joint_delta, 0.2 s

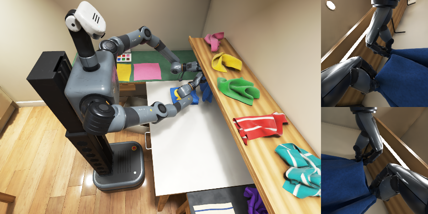R joints 63 -8 -68 24 -88 -47 113, 733 210 1033, 98 -1 -18, 15 58 80, 0, tips 13 43 122, 24 49 124, 6 54 126, -13 47 121. L joints 73 65 -118 65 -81 -67 159, 733 317 1031, 98 0 -18, -15 58 -80, 1, tips 19 -41 123, 25 -59 126, 6 -57 126, -13 -48 121. Torso joints 694. Base. Camera 240 -573 1721, 13 63 -77, 99 -14 5

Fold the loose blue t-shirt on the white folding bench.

R498501500503499500499500t509533482i498478488m500486493r499501500 L500501500501501500498499t504465480i498526488m500515492r500499500 B500500500
